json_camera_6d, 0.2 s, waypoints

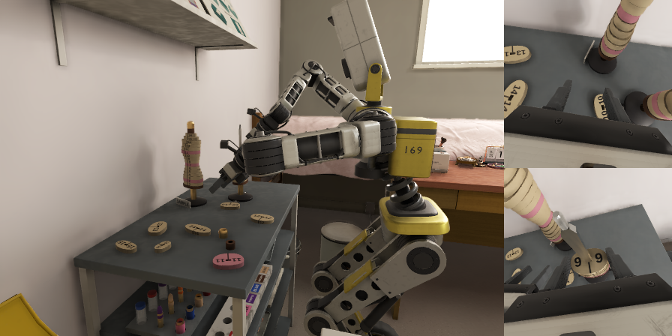R -43 -61 1175, -68 64 36, 29 -22 93, 64. L -113 64 1046, -64 61 46, 44 -20 87, 59. Base. Camera 391, 0 -97 -23
{"right": {"position": [-0.043, -0.061, 1.175], "rotation": [-0.676, -0.736, 0.035, 0.285, -0.218, 0.933], "gripper": 0.064}, "left": {"position": [-0.113, 0.064, 1.046], "rotation": [-0.630, -0.764, 0.142, 0.442, -0.202, 0.874], "gripper": 0.059}, "base": [0.000, 0.000, 0.000]}

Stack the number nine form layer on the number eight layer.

{"right": {"position": [-0.043, -0.062, 1.175], "rotation": [-0.677, -0.735, 0.035, 0.286, -0.218, 0.933], "gripper": 0.089}, "left": {"position": [-0.113, 0.064, 1.046], "rotation": [-0.630, -0.764, 0.142, 0.442, -0.202, 0.874], "gripper": 0.059}, "base": [0.000, 0.000, 0.000]}
